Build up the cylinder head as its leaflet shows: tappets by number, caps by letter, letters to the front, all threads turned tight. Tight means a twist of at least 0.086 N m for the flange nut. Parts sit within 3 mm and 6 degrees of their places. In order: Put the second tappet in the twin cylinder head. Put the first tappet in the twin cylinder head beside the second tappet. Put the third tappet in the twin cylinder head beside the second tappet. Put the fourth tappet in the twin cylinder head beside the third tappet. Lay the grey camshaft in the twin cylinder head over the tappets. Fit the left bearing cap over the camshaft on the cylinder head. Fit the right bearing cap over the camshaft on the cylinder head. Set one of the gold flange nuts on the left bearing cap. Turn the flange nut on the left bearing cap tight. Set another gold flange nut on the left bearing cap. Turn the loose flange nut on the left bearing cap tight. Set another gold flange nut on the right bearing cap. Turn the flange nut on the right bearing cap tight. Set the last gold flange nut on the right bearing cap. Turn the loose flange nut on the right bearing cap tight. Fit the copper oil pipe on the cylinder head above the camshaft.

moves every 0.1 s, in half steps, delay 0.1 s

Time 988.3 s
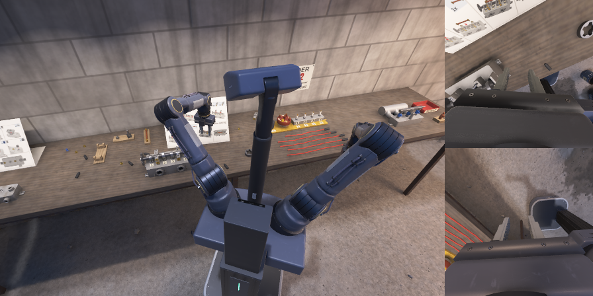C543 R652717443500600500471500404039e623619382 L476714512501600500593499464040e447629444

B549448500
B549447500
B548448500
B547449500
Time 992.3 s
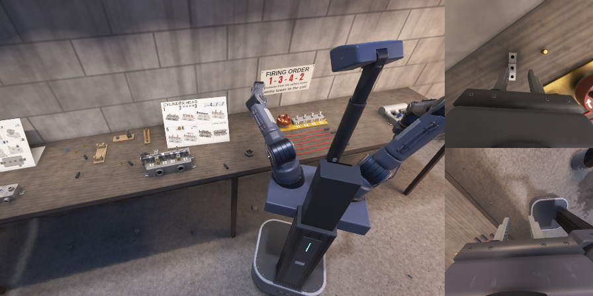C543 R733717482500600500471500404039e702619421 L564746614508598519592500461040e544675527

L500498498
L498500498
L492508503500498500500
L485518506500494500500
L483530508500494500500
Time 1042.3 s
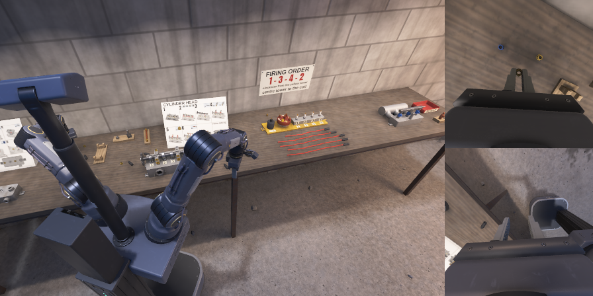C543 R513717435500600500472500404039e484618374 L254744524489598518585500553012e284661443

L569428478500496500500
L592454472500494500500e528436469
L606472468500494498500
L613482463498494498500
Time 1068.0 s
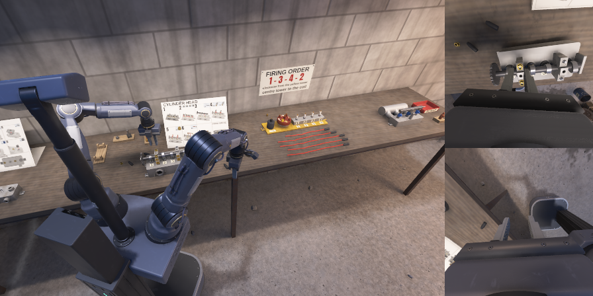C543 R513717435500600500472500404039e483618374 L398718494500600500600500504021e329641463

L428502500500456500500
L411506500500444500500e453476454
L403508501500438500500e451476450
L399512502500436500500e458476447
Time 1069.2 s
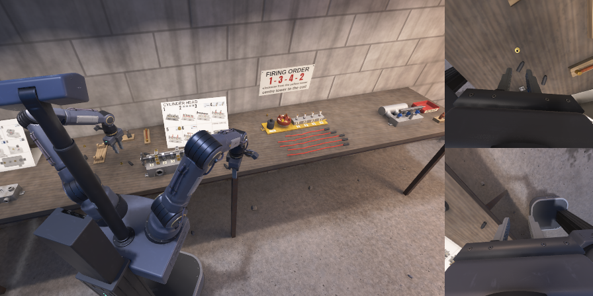C543 R513717435500600500472500404039e484618374 L343733496500600500529500596030e309631440

L476572499502484500500
L488562499502492500500
L496548498
L498528498
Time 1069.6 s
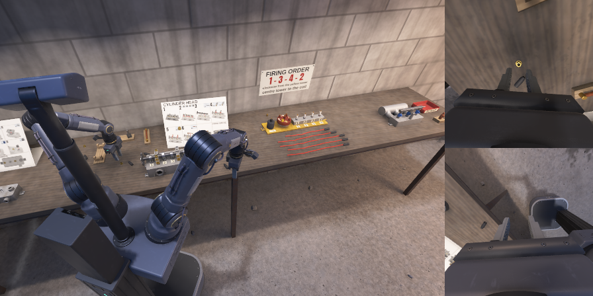C543 R513717435500600500472500404039e484618374 L338748496500600500518500598030e306637446

L500512498
hold
L500498498
hold
L498506498
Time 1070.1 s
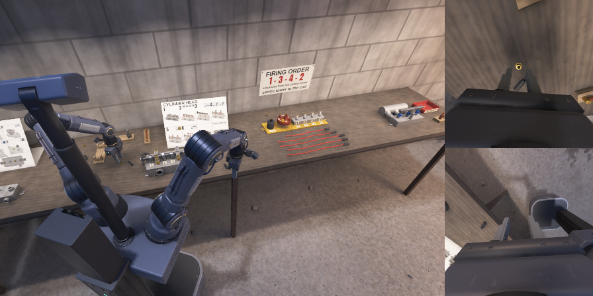C543 R513717435500600500472500404039e484618374 L338751496500600500519500598030e306639448

L498522498e492518513
L498534498
L500536500
L500526500
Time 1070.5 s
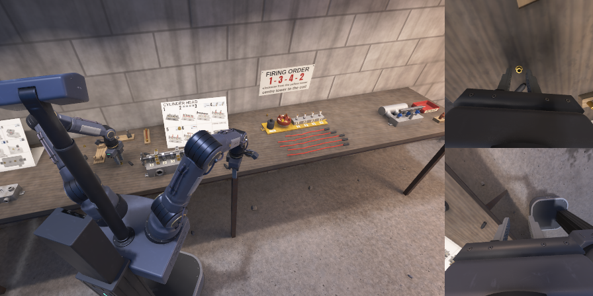C543 R513717435500600500472500404039e484618374 L338756496500600500519500598030e305642450

L500512498500500500500
hold
hold
L500498498500500500470
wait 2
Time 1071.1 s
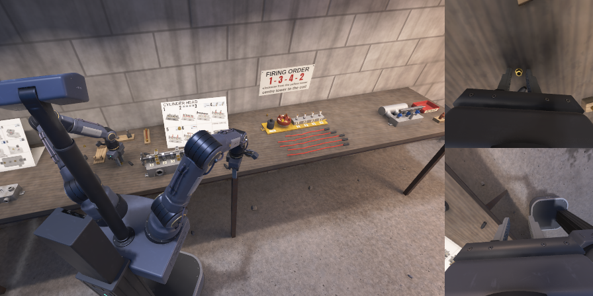C543 R513717435500600500472500404039e484618374 L338759496500600500519500598030e305644452

hold
hold
hold
L498490498
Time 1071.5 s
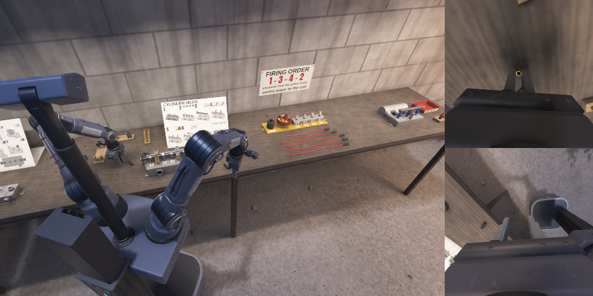C543 R513717435500600500472500404039e484618374 L338759496500600500519500598012e305644452

L498476498
L500466498
L500464498
L500472498
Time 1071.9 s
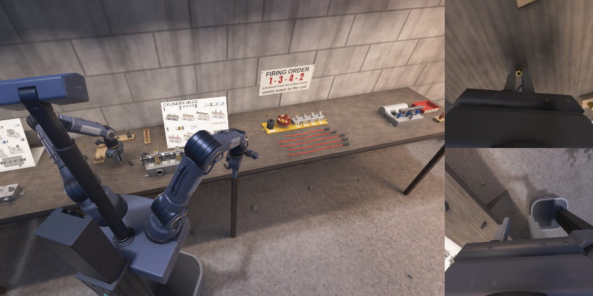C543 R513717435500600500472500404039e484618374 L338755496500600500519500598012e306641450

L500486498
hold
hold
L500484500
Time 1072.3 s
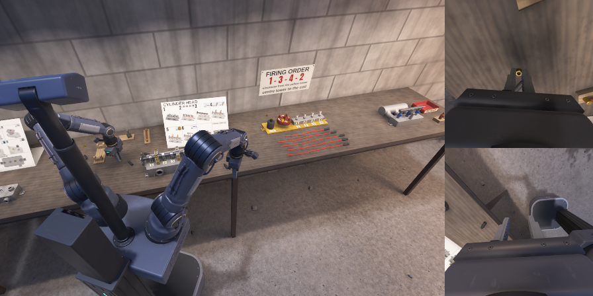C543 R513717435500600500472500404039e484618374 L338751496500600500519500598012e306639448

L500464500
L506432499e504472468
L516408498500498500500e511462459
L540402499500496500500e522462468
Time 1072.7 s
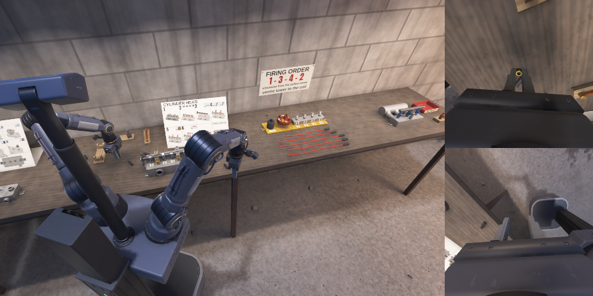C543 R513717435500600500472500404039e484618374 L338744496500600500519500598012e307635444

L568408502500496500500e530472485
L592426505498494500500e533486508
L608442505498492500500e537496526
L618458504500492500500e542506541
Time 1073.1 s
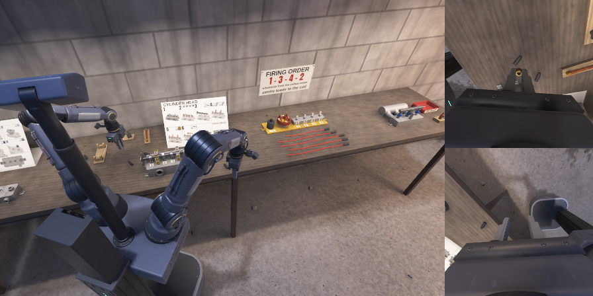C543 R513717435500600500472500404039e484618374 L352725497500600500515500599012e312629440

L622470504502490500500e547512550
L624482504500490500500e556518559
L628488505500492500500e565522562
L630492505500492498500e576524559
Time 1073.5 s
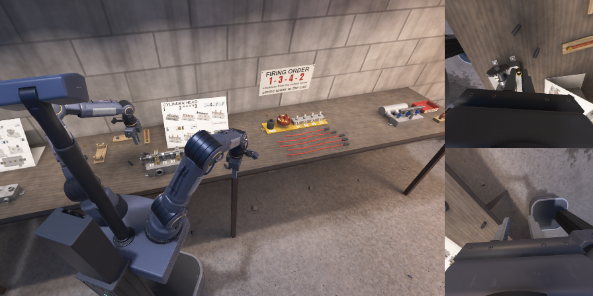C543 R513717435500600500472500404039e483618374 L378718498499600500508500600012e323631450

L628492505502490498500e582526554
L626492505502490500500e589528547
L624492504500492500500e594530541
L612494503500492498500e589528531
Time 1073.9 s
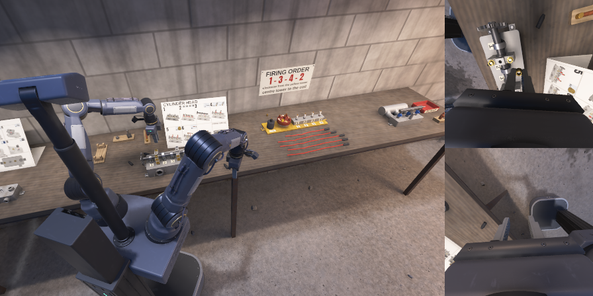C543 R513717435500600500472500404039e483618374 L405716499499600500501500600012e340637461

L590500502502492498500e574526521
L566520502
L544540501500498498500
L520544500
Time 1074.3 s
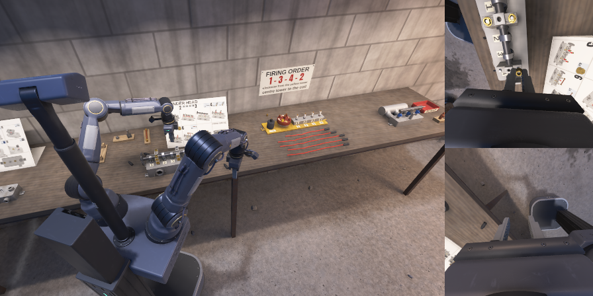C543 R513717435500600500472500404039e483618374 L426717499499600500496500600012e357642467

L506536499
L498520498
hold
hold
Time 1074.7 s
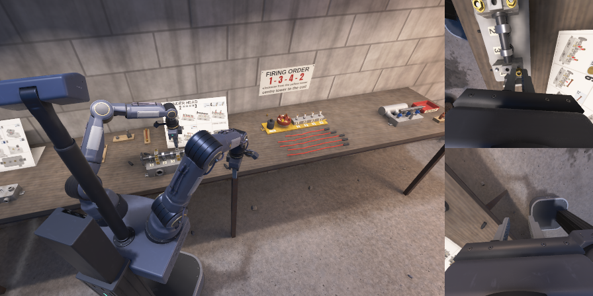C543 R513717435500600500472500404039e483618374 L429725499500600500496500600012e360646469

hold
hold
hold
L496498500
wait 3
L498500498
L496504498500498500500
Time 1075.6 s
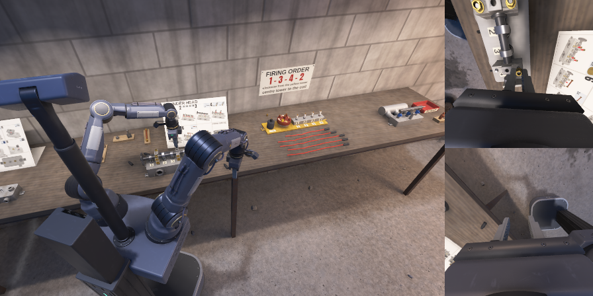C543 R513717435500600500472500404039e483618374 L429725500500600500496500600012e360646469

L496506498
L496508498
L496508498
L498508500
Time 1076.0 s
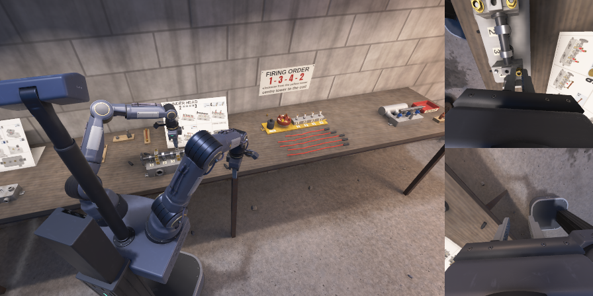C543 R513717435500600500472500404039e483618374 L429726499500600500495500600012e360646469

L498504500
L498498498
hold
hold
hold
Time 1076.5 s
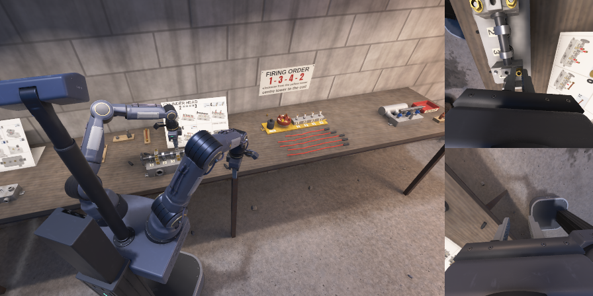C543 R513717435500600500472500404039e484618374 L429727499500600500495500600012e360646469

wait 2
L498498500500534500500
L498498500500570500500
L498498500500594500500e488520515
L498498498500606498500
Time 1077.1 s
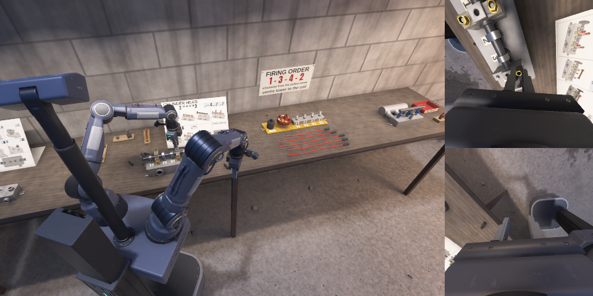C543 R513717435500600500472500404039e483618374 L429727499500600500528500596012e359647470

L498498498500612498500
L498498498500610500500e490524515
L498498498500610500500
L498498498500612500500
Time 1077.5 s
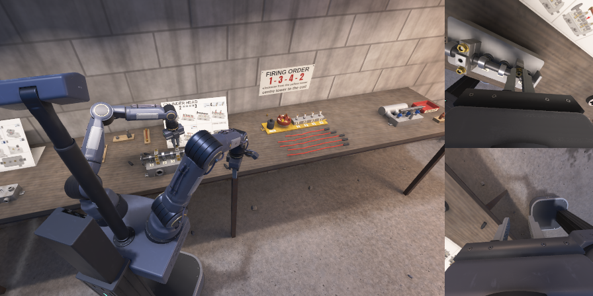C543 R513717435500600500472500404039e484618374 L429727499500600500589500546012e357651473

L498498498500610500500e492524513
L498498498500612500500
L498498498500612500500
L498500498500612500500e495524511
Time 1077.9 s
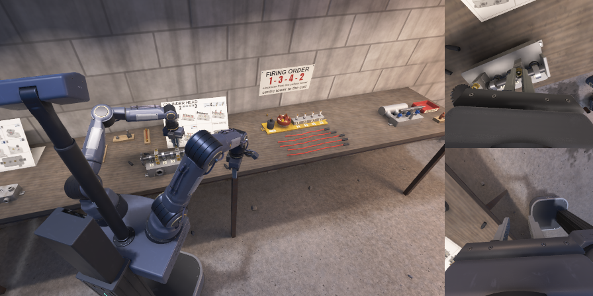C543 R513717435500600500472500404039e483618374 L429727499500600500594500466012e355656475

L496500498500612500500
L496500498498610500500
L496500498500610500500e497524510
L496500498500610500500
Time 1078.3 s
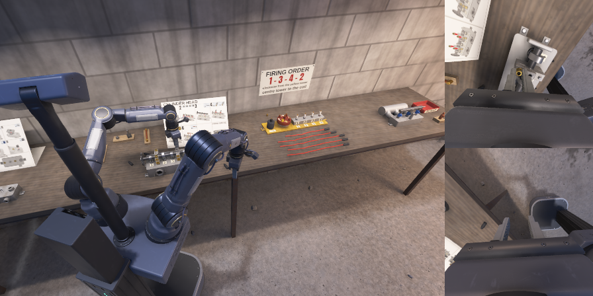C543 R513717435500600500472500404039e483618374 L429727499500600500539500408012e354660477

L496500498500610500500
L496500498500612500500e499522510
L496500498500600500500
L496500500500586500510
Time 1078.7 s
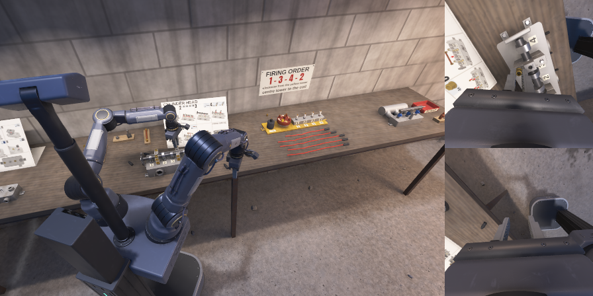C543 R513717435500600500472500404039e483618374 L429727499500600500461500408012e353664479

L496500500500552500507
hold
L498498498500502500500
hold
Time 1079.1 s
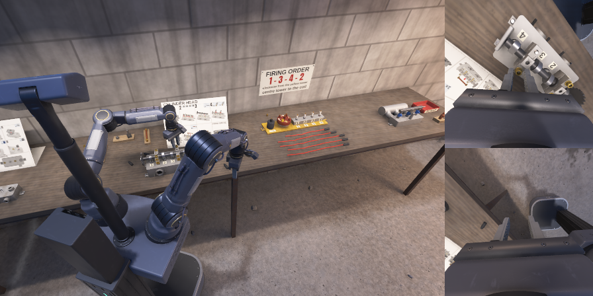C543 R513717435500600500472500404039e483618374 L428728499500600500435500424021e352666480

L498490498
L500486498
L504488498
L510494499
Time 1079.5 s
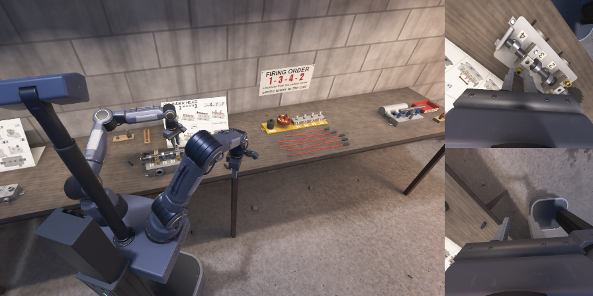C543 R513717435500600500472500404039e483618374 L429726499500600500435500424019e353665479

L516498500
L518500502e524512503
L518500502
L514498500500500500500
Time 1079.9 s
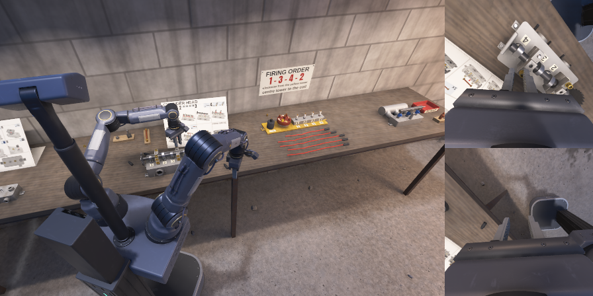C543 R513717435500600500472500404039e483618374 L432726500500600500435500424019e356666479

L506498499
hold
hold
L498498498
L498498498500500500481
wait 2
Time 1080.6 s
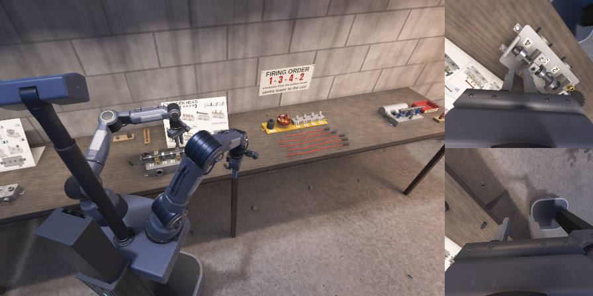C543 R513717435500600500472500404039e483618374 L434726500500600500435500424019e359666479

hold
hold
hold
hold
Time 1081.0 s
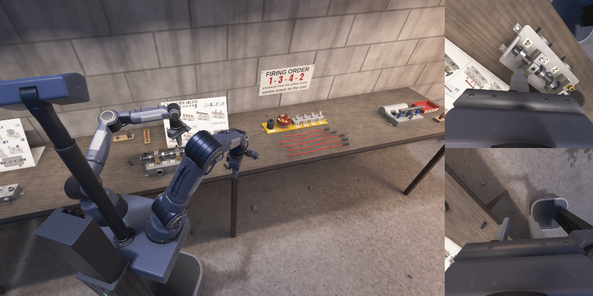C543 R513717435500600500472500404039e483618374 L434726500500600500435500424000e359666479

L498502498
L497506494
L479504473
L460500461
L447498486
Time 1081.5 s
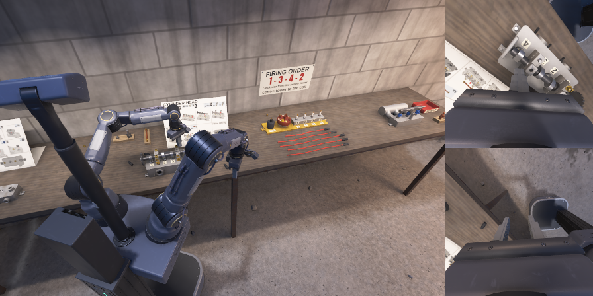C543 R513717435500600500472500404039e483618374 L433727498499600500435499424000e357666479

L449498522e461506504
L482498552
L524500551
L557500527
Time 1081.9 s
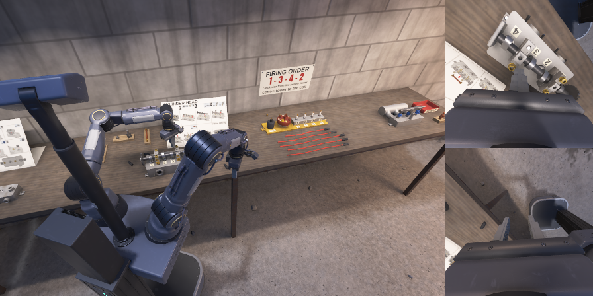C543 R513717434500600500472500404039e484618374 L424727499499600499435498424000e349666480

L553500474
L519500442
L472498446e462492500
L444496479
